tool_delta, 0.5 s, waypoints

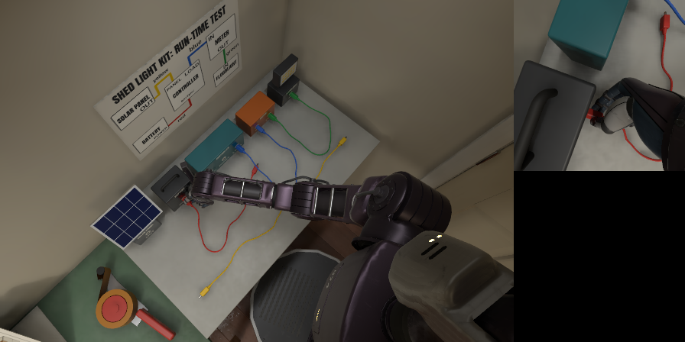R -207 1031 273, -71 66 -22, 55 73 41, 8, tips 10 28 104, 17 48 106, 5 50 105, -9 36 47, -18 35 43. Base. Camera 1075, 0 94 33, 100 0 0

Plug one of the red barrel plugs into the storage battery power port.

R500500499500500499492t508527488i499483493m499487493r500499499l501499500 B500500500
